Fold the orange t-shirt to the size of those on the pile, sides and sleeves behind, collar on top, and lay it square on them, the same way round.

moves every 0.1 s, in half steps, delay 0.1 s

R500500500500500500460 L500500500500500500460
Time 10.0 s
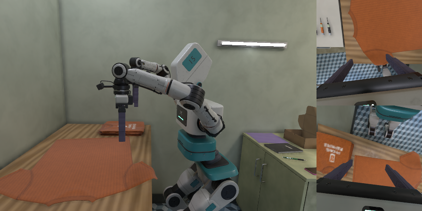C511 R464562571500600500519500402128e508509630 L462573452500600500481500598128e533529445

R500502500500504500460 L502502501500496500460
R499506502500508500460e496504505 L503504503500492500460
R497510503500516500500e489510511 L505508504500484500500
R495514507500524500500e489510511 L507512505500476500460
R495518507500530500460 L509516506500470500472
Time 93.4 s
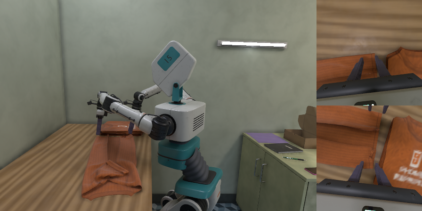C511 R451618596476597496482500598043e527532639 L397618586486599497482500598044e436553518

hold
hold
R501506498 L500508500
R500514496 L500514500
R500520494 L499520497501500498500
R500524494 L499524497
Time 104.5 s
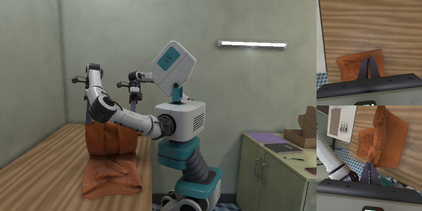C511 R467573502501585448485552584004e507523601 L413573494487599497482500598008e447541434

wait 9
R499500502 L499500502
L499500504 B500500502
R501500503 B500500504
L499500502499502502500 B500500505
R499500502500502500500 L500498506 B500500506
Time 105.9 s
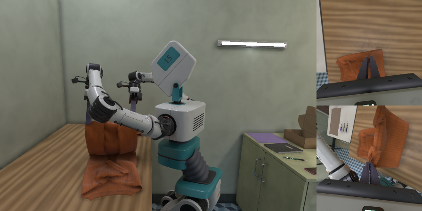C511 R467573502501585448484552584004e507523601 L413573493487599497482501598008e448541434

R498500506 L498498510500502500500 B500500507
R497500507500502500500 L497500512 B500500508
R497500507500504500500 L497500512500502500500 B500500509
R497498507 L497500514500504500500 B500500510
R498498510500504500500e509492506 L496500516500504500500 B500500511
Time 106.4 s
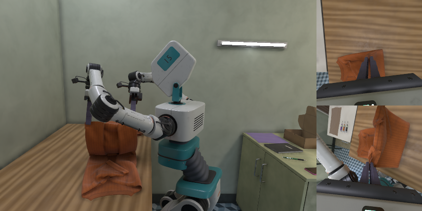C511 R467573501501585448484552584004e505522601 L413573492487599497481501598008e450540433

R497500512 L495500519500504500500 B500500513
R497500512500504500500 L494500521500504500500 B500500514
R495500513500506500500 L494500521502506501500 B500500514
R494500515500506500500 L495500524502506501500 B500500515
R496500516500506500500 L494500526500506500500 B500500517
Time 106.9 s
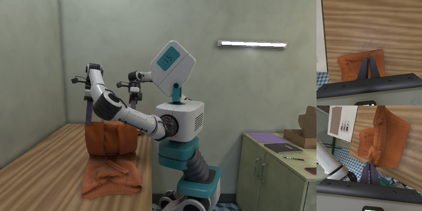C511 R468573501502585448483552584004e503521601 L413573491487599497481500598008e453538432

R496500516500506500500 L493500529500506500500e494482521 B500500518
R493500517500506500500 L493500529500506500500 B500500518
R495500519501506498500 L492498531500506500500 B500500518
R494500521501508498500 L491500533500508500500 B500500519
R492500520500508500500 L491500535500508500500 B500500521
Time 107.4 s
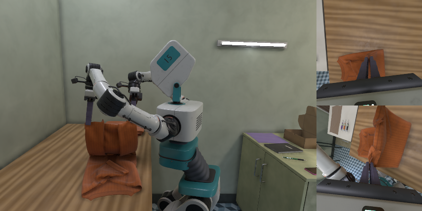C511 R468573500503585448483552584004e500520603 L414573491487599497480501598008e457534432

R495500519500508500500 L491500535500508500500 B500500521
R494500521500508500500 L491500535502508501500 B500500522
R494500521500508500500 L490500537501508503500 B500500522
R492500520500508500500 L489500539499508502500 B500500523
R492500525500508500500 L490500541500508500500 B500500523
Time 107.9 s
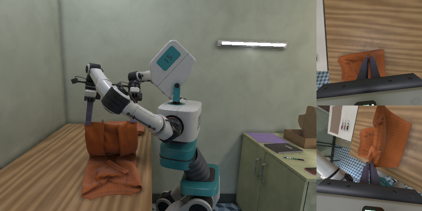C511 R468573500503585448483552584004e496519604 L414573490487599497479500598008e461532432

R492500525500508500500 L489500543500510500500 B500500523
R492500525500510500500 L488498542500510500500e489486534 B500500524
R492500525500510500500 L488500541500510500500 B500500524
R492498525500510500500 L488500542502510501500 B500500524
R490500524500510500500 L489500545502510501500 B500500524
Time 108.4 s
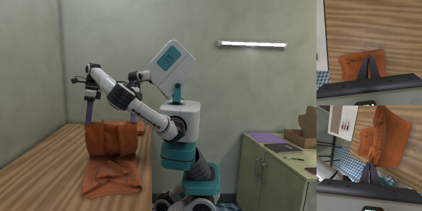C511 R468573500503585447482552583004e492519606 L414573489487599497479501598008e465529434

R490500524500510500500 L489500543500508500500 B500500525
R492500527500508500500 L489500543500508500500 B500500525
R492500527500510500500 L489500545500510500500 B500500525
R492500527500510500500 L488500547499510502500 B500500524
R492500527500510500500 L487500544499510502500 B500500524
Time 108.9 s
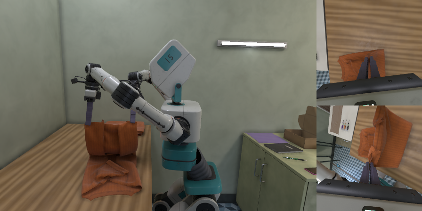C511 R468573500503585447482552583004e487518607 L414573489487599497479501598008e469528436

R492500525500510500500 L487500544500510500500e488492536 B500500524
R492500525502510501500 L489500543502510501500 B500500524
R492500527502510501500 L489500543502510501500 B500500524
R492500525501510498500 L488500542500510500500 B500500523
R492500525501508498500 L487500544500510500500 B500500523
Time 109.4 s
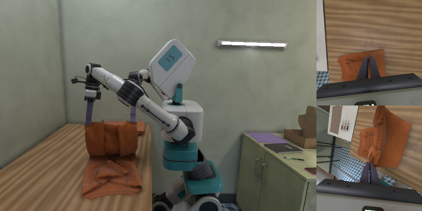C511 R468573500502585448483552584004e483517608 L414573490487599497479500598008e473526439

R492500525500508500500 L489500543499510502500 B500500522
R490500524500510500500 L490500541499508502500 B500500522
R492500525500510500500 L488500541500508500500 B500500521
R493500523500508500500 L489500539500508500500 B500500521
R494500521500508500500e518496520 L491500539500508500500 B500500520
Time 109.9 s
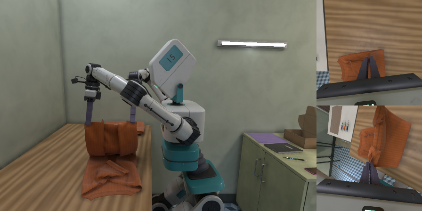C511 R468573500502585448483552584004e479517610 L414573490487599496479501598008e475527443

R494498521500508500500 L490498537502510501500 B500500519
R494500521500508500500 L490500537502508501500 B500500518
R492500520500508500500 L491500535500508500500 B500500518
R493500519500508500500 L491500533500508500500 B500500517
R495500519500506500500 L491500533499506502500 B500500515
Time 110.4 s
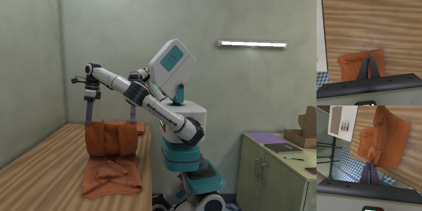C511 R468573501502585447483552584004e477516610 L414573491487599497480500598008e478528447

R495500517500506500500 L492500531499506502500 B500500514
R495500517500506500500 L493500529500506500500 B500500514
R496500516502506501500 L492500525500506500500e495498528 B500500513
R494500515502506501500 L492500525500506500500e496496526 B500500512
R495500513500506500500 L495498524500506500500 B500500511
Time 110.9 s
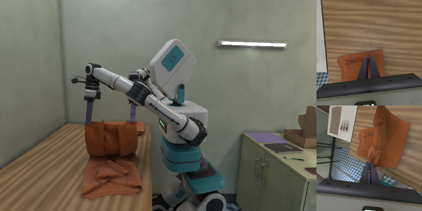C511 R468573501502585448484552584004e475517611 L413573492487599497481501598008e480528451

R495500513 L496500522500504500500 B500500510
R497500512500504500500 L495502519500504500500 B500500508
R498500510500504500500 L495500519500504500500 B500500507
R496498509500504500500 L496498516500504500500 B500500506
R497500507 L497500514 B500500505
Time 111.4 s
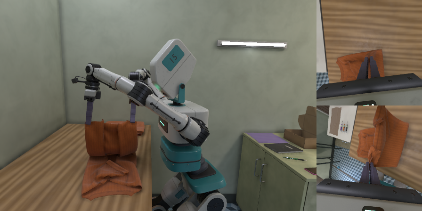C511 R467573502501585448484552584004e473517612 L413573493487599497482501598008e481529455

R498500506500502500500 L497500512500502500500 B500500504
R498500506500502500500 L499500508
R500500504500502500500 L500500506499502502500
R500500504 L498500506
L499498504500502500500
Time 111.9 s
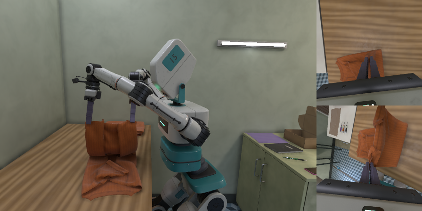C511 R467573503501585448485552584004e473517613 L413573495487599497483501599008e481529457

L499500502
hold
hold
L500500500
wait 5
Re487510501
Re468528500
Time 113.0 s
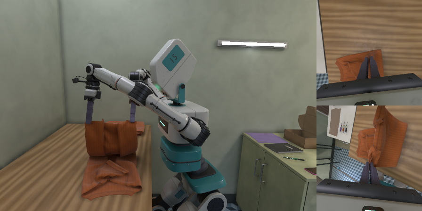C511 R467573503500585448485552584004e473517613 L413573495487599497484501599008e481529457

Re458540498
Re455544495
Re454546492
Re454548491
Re458548488
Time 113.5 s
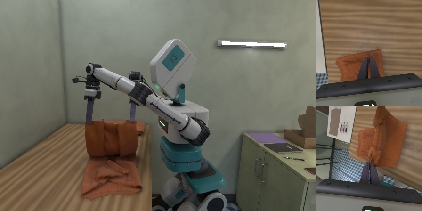C511 R467573503500585448485552584004e462527612 L413573495487599497484501599008e481529457

Re460548482
Re461550478
Re464548477
R502502494e473534476 L501500496
R504502491e484518476 L504502489502500501500
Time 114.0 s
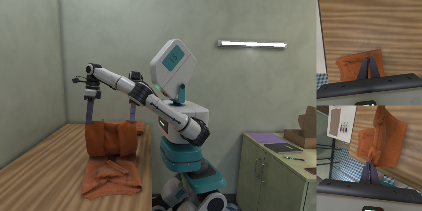C511 R467573503501585448485552584004e451541608 L413573495487599497484501599008e481529457

R507502483 L505502481
R506504479502500501500 L507502477502500501500
R508506473 L508504473504498500500
R508508469502500501500 L511508468506498500500
R510510463 L511512461
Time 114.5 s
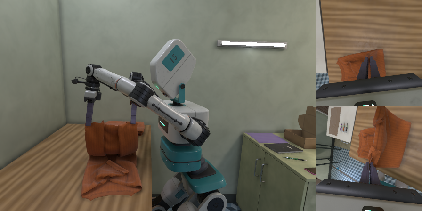C511 R469575497500586449485551585004e449542601 L414574489486599500483498598008e483529450

R512512458502498501500 L512514458506500502500
R511516455 L511516455506498500500
R511518455502500501500 L510518452506498500500
R511520457502500501500 L511520455506498500500
R509520456502500501500 L511520455506500500500
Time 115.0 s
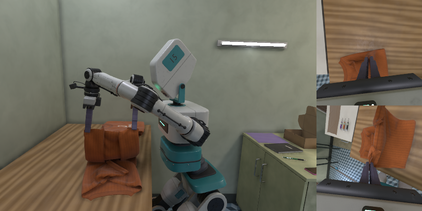C511 R472579486500587451484549586004e447539589 L417579477485599505482492598008e487531434

R509524454502500501500 L510524452506500500500
R508528452502500501500 L508528452506500500500e525516452
R510532452502500501500 L508532452506500500500
R509536454504500501500 L509534454506500500500
R509536456 L509538456506500500500
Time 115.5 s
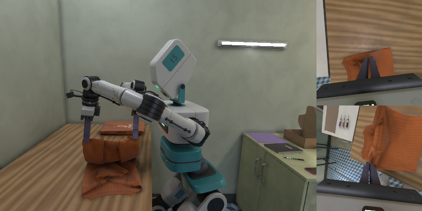C511 R474587473500589453484546587004e448539575 L420586464484598511482486597008e493536420

R508536458502500501500 L508538458506500502500
R506536462502500501500 L507536460506500502500
R508536462502500501500 L508536464506500500500
R508538464502500501500 L507538466506500500500
R507540466502500501500 L507540466506500502500
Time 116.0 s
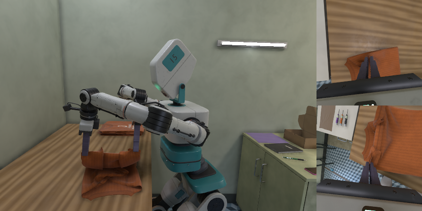C511 R476597462499590456483543589004e449541562 L422597453483597517482480596008e499543409

R506540468504500501500 L507540466506500502500
R505538470 L506540468506498500500
R504536474503500499500 L506536474504500500500e518516481
R505534476503500499500 L504534478504500500500
R505530483502500501500 L503530482506500502500
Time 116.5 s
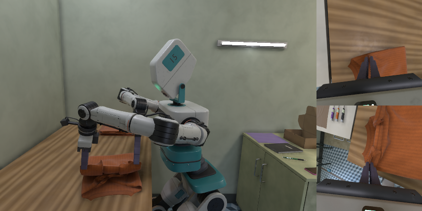C511 R478608453499591459483540590004e451545552 L424607445482596522482475595008e505550402

R503528486504500501500 L504528484
R501524487 L503524488502500501500
R502522490502500501500 L503522488503500499500
R502520490502500501500 L502522490
R501520492504500501500 L501520492502500501500
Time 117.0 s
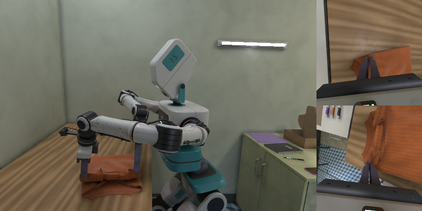C511 R478615450499592462483537591004e452548546 L424615441482595525482471594008e507555399

R502516494 L500516494
R502512494502500501500 L500512494502500501500
R501510496502500501500 L501510496
R501508498 L501508498502500501500
R500504500502500501500
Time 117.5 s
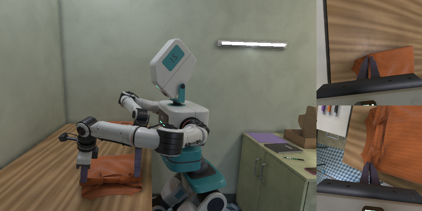C511 R479619448498593464482535592004e454550543 L425619440481594527483470594008e508557397

R500502500 L500502500
R500502500 L500502500
hold
hold
hold
L501500498502500501500
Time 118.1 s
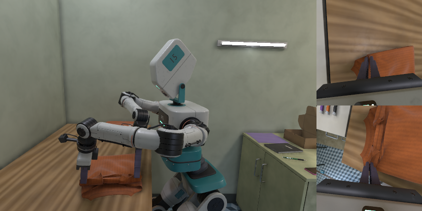C511 R479619448497594465482534592004e454550542 L425619440481594527483470594008e509557397

R499502502 L500502494504500501500
R497504501 L502504490504498501500
R497504501 L502504490504498500500
R499504502 L501502492504500500500
R499504502501500498500 L500502494
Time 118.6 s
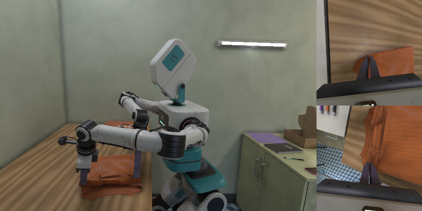C511 R478620449497594465482534592004e454550542 L425620438480593530482466592008e510559396

L501502496502500501500
L501500498
hold
hold
R500500500500500500532 L500500500500500500528
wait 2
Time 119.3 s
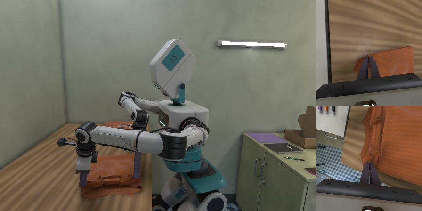C511 R478620449498594465483534592004e454551543 L425620437480593531482465592008e511559396

hold
hold
hold
hold
hold
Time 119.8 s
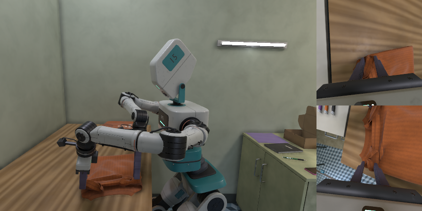C511 R478620449498594465483534592036e454551543 L425620437480593531482465592036e511559396

hold
R500500496497500501500 L500500494498500499500
R502500490496500500500 L503500488496500500500
R504500484494500500500 L503500482494500500500
R504500478492500499500 L504500478490500498500
R503500475490500498500 L504500474488500497500
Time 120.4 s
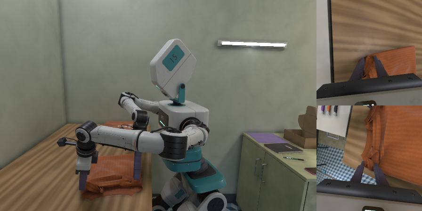C511 R479620447498593462483537591036e454551542 L426620435480594529482468593036e511559395

R506498474488500497500 L504498474488500497500
R505498476488502497500 L505498472488500497500e501486503
R505494476490500498500 L506496474490500498500
R504488478490500498500 L505488476490500498500
R504482478490500498500 L504482478488500497500
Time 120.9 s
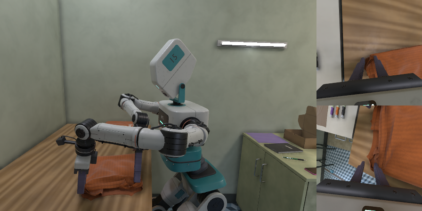C511 R480620441499589454484545588036e454553541 L427620428482596519482477596036e512556396

R503476486492500499500 L501476486488500497500
R500472494496500499500 L501472492491500496500
R499464504501498498500 L500466500491500496500
R498458510503498497500 L501458509493500495500
R495454517505498498500 L500452517493502495500
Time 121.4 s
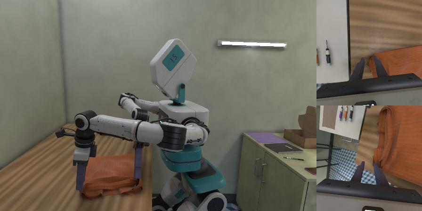C511 R480612437501586449484550585036e454552542 L427612424485598509481488598036e510552398

R494452521 L499452519495502496500
R493460519503500499500 L499462519495500496500
R497472514503500499500 L499472514
R497486507503500499500 L500486506
R499496502
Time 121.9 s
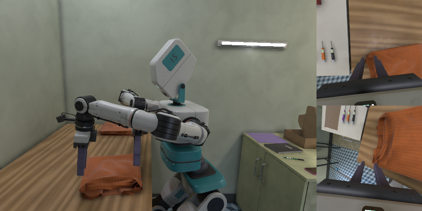C511 R479601442503588452484548586036e453547545 L427601429488599505481493598036e506547402

hold
hold
R499500514502500501496 L506502511497500497464
R499500530 L514502525493500495500e493484512
R498496549503498499500 L523504541488500491500
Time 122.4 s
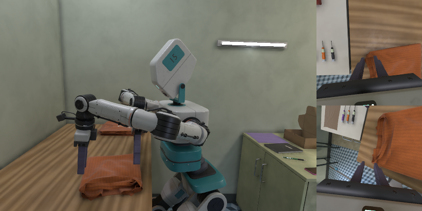C511 R479601443503588453484547587036e453546546 L427601429488599505481493598036e505546403

R497496563504498500500 L530508550485500488500
R497498574506498500500 L535514553482500484500
R498498577 L538516551482500484500
R498498577507500498500 L539520550487500489500
R497498574509500499500 L540526546494500493500
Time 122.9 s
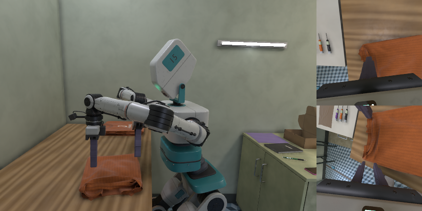C511 R478600461503589455483544588032e448545560 L436604442500599490482510598000e500541410

R499500568508496501500 L542534540
R498500566506492500500 L540538535e503500497
R499502562508490501500 L528536526500500500500e501502498
R497502561509488504500 L518532516e497508497
R499502558509488504500 L510530506e498510495
